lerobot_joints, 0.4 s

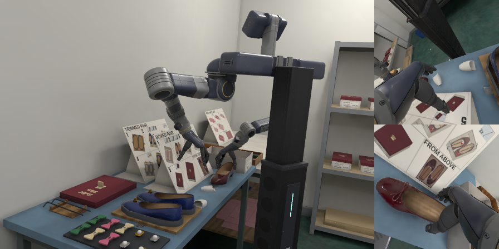R joints 60 54 -133 116 9 -58 61, 321 -82 60, -8 -4 -100, 87 48 -9, 80, tips 15 -1 124, 21 94 126, 4 94 126, -13 95 121, -27 95 107. L joints 93 90 -125 129 100 -61 -104, 192 243 163, 14 4 -99, 60 79 12, 96, tips 15 12 123, 21 -106 124, 4 -106 125, -13 -107 122, -28 -104 102. Torso joints 698. Base. Camera -919 1043 553, 81 -56 -16, -56 -83 6
{"right_j1.pos": 59.7, "right_j2.pos": 53.6, "right_j3.pos": -133.2, "right_j4.pos": 116.0, "right_j5.pos": 8.6, "right_j6.pos": -57.7, "right_j7.pos": 60.7, "right_grip.pos": 83, "right_thumb_x.pos": 14.7, "right_thumb_y.pos": -0.6, "right_thumb_z.pos": 124.4, "right_index_x.pos": 20.6, "right_index_y.pos": 94.1, "right_index_z.pos": 125.8, "right_middle_x.pos": 3.8, "right_middle_y.pos": 94.4, "right_middle_z.pos": 125.6, "right_ring_x.pos": -12.6, "right_ring_y.pos": 94.7, "right_ring_z.pos": 121.4, "right_little_x.pos": -27.3, "right_little_y.pos": 95.3, "right_little_z.pos": 106.8, "left_j1.pos": 92.9, "left_j2.pos": 89.7, "left_j3.pos": -124.8, "left_j4.pos": 128.7, "left_j5.pos": 100.5, "left_j6.pos": -61.4, "left_j7.pos": -103.7, "left_grip.pos": 100, "left_thumb_x.pos": 15.1, "left_thumb_y.pos": 12.0, "left_thumb_z.pos": 123.1, "left_index_x.pos": 21.1, "left_index_y.pos": -105.7, "left_index_z.pos": 124.2, "left_middle_x.pos": 4.0, "left_middle_y.pos": -106.2, "left_middle_z.pos": 125.3, "left_ring_x.pos": -12.5, "left_ring_y.pos": -106.9, "left_ring_z.pos": 121.6, "left_little_x.pos": -28.2, "left_little_y.pos": -104.4, "left_little_z.pos": 102.2, "t1.pos": 698.3, "forward.pos": 0.0, "left.pos": 0.0, "turn_left.pos": 0.0}

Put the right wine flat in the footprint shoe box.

{"right_j1.pos": 60.2, "right_j2.pos": 52.7, "right_j3.pos": -134.5, "right_j4.pos": 114.3, "right_j5.pos": 7.2, "right_j6.pos": -56.1, "right_j7.pos": 61.1, "right_grip.pos": 83, "right_thumb_x.pos": 14.9, "right_thumb_y.pos": -0.3, "right_thumb_z.pos": 124.3, "right_index_x.pos": 20.5, "right_index_y.pos": 93.9, "right_index_z.pos": 125.8, "right_middle_x.pos": 3.5, "right_middle_y.pos": 94.2, "right_middle_z.pos": 125.6, "right_ring_x.pos": -12.6, "right_ring_y.pos": 94.4, "right_ring_z.pos": 121.4, "right_little_x.pos": -27.3, "right_little_y.pos": 95.7, "right_little_z.pos": 107.2, "left_j1.pos": 92.9, "left_j2.pos": 89.7, "left_j3.pos": -124.8, "left_j4.pos": 128.7, "left_j5.pos": 100.5, "left_j6.pos": -61.4, "left_j7.pos": -103.7, "left_grip.pos": 100, "left_thumb_x.pos": 15.0, "left_thumb_y.pos": 12.0, "left_thumb_z.pos": 123.1, "left_index_x.pos": 21.1, "left_index_y.pos": -105.7, "left_index_z.pos": 124.2, "left_middle_x.pos": 4.0, "left_middle_y.pos": -106.2, "left_middle_z.pos": 125.3, "left_ring_x.pos": -12.6, "left_ring_y.pos": -106.9, "left_ring_z.pos": 121.6, "left_little_x.pos": -28.2, "left_little_y.pos": -104.4, "left_little_z.pos": 102.2, "t1.pos": 698.3, "forward.pos": -0.1, "left.pos": -0.2, "turn_left.pos": 0.0}
